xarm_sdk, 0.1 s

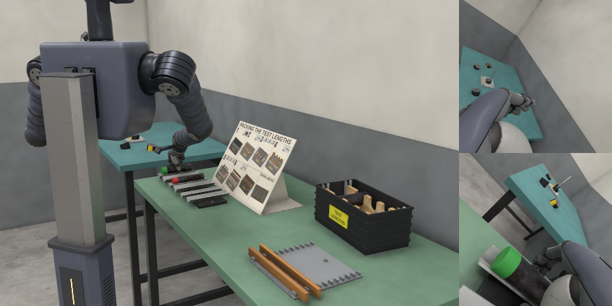R 652 103 43, 26 -1 -97, 64 75 17, 44, tips 15 17 124, 24 76 125, 6 76 125, -10 40 66, -21 39 60. L 549 286 510, 68 -69 -24, -72 -70 -1, 96, tips 15 12 123, 21 -106 124, 4 -106 125, -13 -107 122, -28 -104 102. Base. Camera -1045 -838 637, 90 36 -26, 37 -93 -1
right.set_servo_cartesian([651.6, 103.2, 42.9, 170.0, 11.5, 137.1])
right.set_gripper_position(390)
right.move_thumb(15.2, 17.3, 124.2)
right.move_index(23.7, 76.2, 125.5)
right.move_middle(6.0, 76.5, 125.2)
right.move_ring(-9.9, 40.0, 65.8)
right.move_little(-21.4, 39.3, 59.7)
left.set_servo_cartesian([549.0, 285.7, 509.9, -178.4, -76.0, -47.3])
left.set_gripper_position(850)
left.move_thumb(15.0, 12.0, 123.1)
left.move_index(21.1, -105.6, 124.2)
left.move_middle(4.0, -106.2, 125.3)
left.move_ring(-12.6, -106.9, 121.5)
left.move_little(-28.1, -104.4, 102.2)
base.move(0.0, 0.0, 0.0)

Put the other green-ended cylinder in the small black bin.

right.set_servo_cartesian([651.7, 103.4, 43.1, 170.0, 11.5, 137.1])
right.set_gripper_position(162)
right.move_thumb(15.1, 29.2, 124.2)
right.move_index(23.7, 63.2, 125.5)
right.move_middle(6.0, 66.5, 125.1)
right.move_ring(-9.9, 40.0, 65.9)
right.move_little(-21.2, 39.3, 59.8)
left.set_servo_cartesian([549.0, 285.8, 509.9, -178.3, -76.0, -47.5])
base.move(0.3, 0.0, 0.0)
